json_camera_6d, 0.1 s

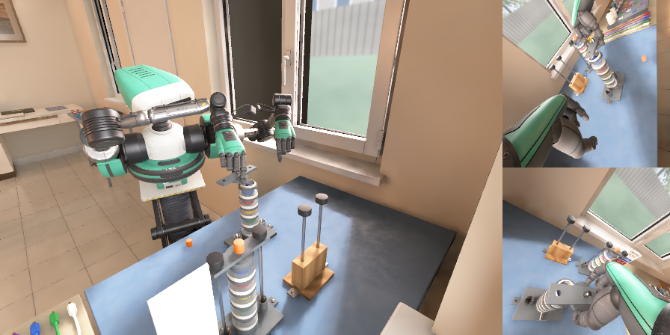R -41 21 767, 4 91 40, 38 36 -85, 36, tips 15 12 124, 15 81 125, 7 45 63, -10 43 56, -22 42 51. L 110 -43 980, 3 91 40, 3 -41 91, 19, tips 15 -23 125, 16 -71 125, 6 -43 74, -10 -40 66, -22 -39 60. Base. Camera 583, -5 -91 -41
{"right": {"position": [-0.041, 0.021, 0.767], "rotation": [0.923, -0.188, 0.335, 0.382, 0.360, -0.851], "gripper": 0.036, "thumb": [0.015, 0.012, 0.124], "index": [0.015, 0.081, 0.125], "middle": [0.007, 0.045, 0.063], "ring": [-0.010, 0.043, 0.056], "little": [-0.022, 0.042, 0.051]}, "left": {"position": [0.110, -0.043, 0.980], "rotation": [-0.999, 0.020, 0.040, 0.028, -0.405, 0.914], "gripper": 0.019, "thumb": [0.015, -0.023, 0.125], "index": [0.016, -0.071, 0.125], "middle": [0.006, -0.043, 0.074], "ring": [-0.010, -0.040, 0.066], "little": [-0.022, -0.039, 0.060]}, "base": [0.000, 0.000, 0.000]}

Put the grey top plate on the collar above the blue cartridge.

{"right": {"position": [-0.016, 0.009, 0.771], "rotation": [0.954, -0.163, 0.251, 0.295, 0.368, -0.882], "gripper": 0.020, "thumb": [0.015, 0.023, 0.123], "index": [0.016, 0.070, 0.124], "middle": [0.007, 0.045, 0.062], "ring": [-0.011, 0.043, 0.055], "little": [-0.022, 0.042, 0.051]}, "left": {"position": [0.109, -0.043, 0.980], "rotation": [-0.999, 0.022, 0.039, 0.027, -0.408, 0.913], "gripper": 0.019, "thumb": [0.015, -0.023, 0.125], "index": [0.015, -0.071, 0.125], "middle": [0.006, -0.043, 0.074], "ring": [-0.010, -0.040, 0.066], "little": [-0.021, -0.039, 0.059]}, "base": [0.000, 0.000, 0.000]}
